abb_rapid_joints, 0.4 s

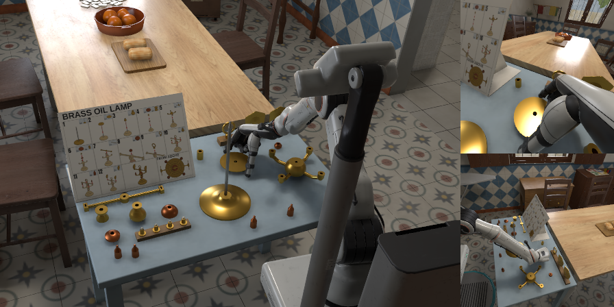R joints 7 46 91 61 41 -83, 739 87 772, -12 42 -90, 97 26 0, 92, tips 21 -12 176, 21 140 179, 9 62 105, -14 57 94, -30 55 85. Torso joints 462. Camera -686 578 1975, 75 -24 -62, -27 -96 5
MoveAbsJ [7.4,45.7,91.3,60.9,41.5,-82.7], vmax, fine, tool0;
g_MoveTo 91.9;
Set_thumb [21.1,-12.1,176.1];
Set_index [21.1,140.3,178.7];
Set_middle [8.6,61.9,105.4];
Set_ring [-13.8,56.7,94.0];
Set_little [-29.9,55.3,84.5];
Set_torso [462.1];

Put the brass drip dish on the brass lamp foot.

MoveAbsJ [7.3,46.2,91.2,61.5,41.3,-83.3], vmax, fine, tool0;
g_MoveTo 92.1;
Set_thumb [21.0,-11.6,176.2];
Set_index [21.1,145.3,176.7];
Set_middle [8.6,62.0,105.5];
Set_ring [-13.8,56.7,94.2];
Set_little [-29.8,55.3,84.0];
